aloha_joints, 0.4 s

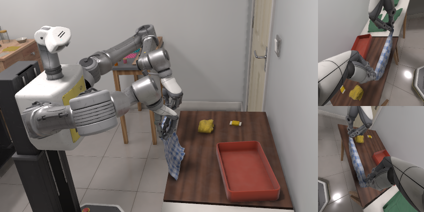R joints 107 60 -94 139 79 -58 68, 483 -58 1003, -18 -14 -97, 77 59 -23, 0, tips 18 46 135, 26 55 136, 6 53 136, -11 52 132. L joints 85 74 -71 142 83 -69 52, 483 156 1002, -19 15 -97, -76 60 24, 0, tips 18 -48 135, 23 -56 136, 6 -52 136, -11 -51 132. Torso joints 650. Base. Camera 670 -1062 1681, -17 86 -47, 99 15 -8
[1.477, 1.286, -1.239, 2.475, 1.442, -1.206, 0.904, 0.00, 0.018, -0.048, 0.135, 0.023, -0.056, 0.136, 0.006, -0.052, 0.136, -0.011, -0.051, 0.132, 1.865, 1.052, -1.641, 2.420, 1.371, -1.009, 1.194, 0.00, 0.018, 0.046, 0.135, 0.026, 0.055, 0.136, 0.006, 0.053, 0.136, -0.011, 0.052, 0.132, 0.650, 0.000, 0.000, 0.000]

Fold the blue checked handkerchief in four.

[1.587, 1.261, -1.218, 2.438, 1.671, -1.326, 0.878, 0.00, 0.020, -0.068, 0.126, 0.022, -0.041, 0.130, 0.006, -0.047, 0.132, -0.011, -0.052, 0.132, 1.967, 1.003, -1.600, 2.361, 1.667, -1.082, 1.088, 0.00, 0.020, 0.068, 0.125, 0.022, 0.040, 0.130, 0.006, 0.046, 0.133, -0.011, 0.052, 0.132, 0.649, 0.000, 0.000, 0.000]
